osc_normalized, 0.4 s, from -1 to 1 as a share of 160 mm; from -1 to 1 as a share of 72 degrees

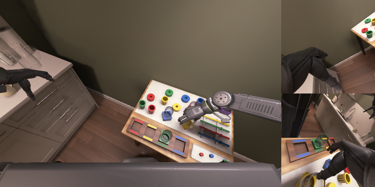R 338 -257 993, 0 1 -100, -15 99 1, 71, tips 13 -3 104, 20 81 106, 5 81 105, -8 34 55, -18 33 49. L 387 391 1219, 0 0 -100, -97 26 0, 81, tips 13 10 103, 18 -89 104, 3 -90 105, -11 -90 102, -24 -88 86. Base. Head 0 55. Camera 124 0 1560, 57 0 -82, 0 -100 0

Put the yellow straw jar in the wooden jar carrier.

[0.092, -0.165, -0.034, -0.003, 0.004, -0.004, -0.78, 0.000, 0.000, 0.000, 0.000, 0.000, 0.000, 0.000, 0.000, 0.000, 0.000, 0.000, 0.000, 0.006, 0.000, 0.006, 0.000, -0.002, 0.000, 0.000, 0.000, 0.000, -1.00, 0.000, 0.000, 0.000, 0.000, 0.000, 0.000, 0.000, 0.000, 0.000, 0.000, 0.000, 0.000, 0.000, 0.000, 0.000, 0.000, 0.000, 0.000, 0.000, 0.000]
